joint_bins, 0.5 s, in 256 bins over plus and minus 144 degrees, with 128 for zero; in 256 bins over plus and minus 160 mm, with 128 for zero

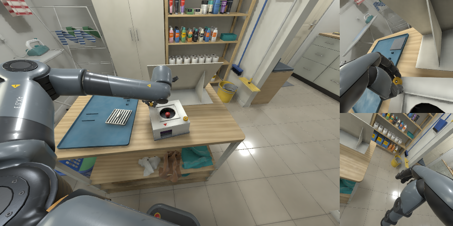R joints 7 81 52 104 -94 112 -172, 380 -418 371, 1 0 -100, 100 0 1, 96, tips 17 -13 122, 29 106 123, 6 107 125, -18 107 121. L joints 85 69 -87 120 67 -100 133, 561 233 108, 0 -1 -100, -42 -91 1, 15, tips 16 -30 123, 25 -63 124, 6 -62 124, -13 -41 61. Torso joints 595. Base. Head 15 45. Camera 128 20 512, 68 18 -71, 25 -97 0

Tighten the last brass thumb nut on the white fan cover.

128 128 128 128 128 128 128 255 128 128 128 128 128 128 128 128 128 128 128 128 126 139 126 136 117 149 101 2 127 135 131 128 124 130 128 125 129 128 127 125 128 128 128 128 128 128
